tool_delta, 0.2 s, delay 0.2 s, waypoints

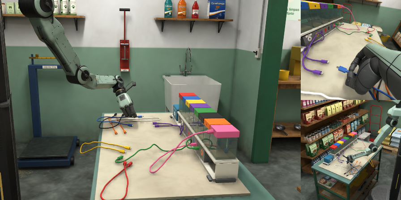R -78 535 1711, 46 89 -2, 4 -5 -100, 0, tips 23 46 131, 25 63 130, 8 54 76, -14 51 67. Base. Camera 595, 0 24 97, 100 -2 0

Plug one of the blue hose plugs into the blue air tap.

R565591544499502499501t505531476i506474480r500500500 B500500500
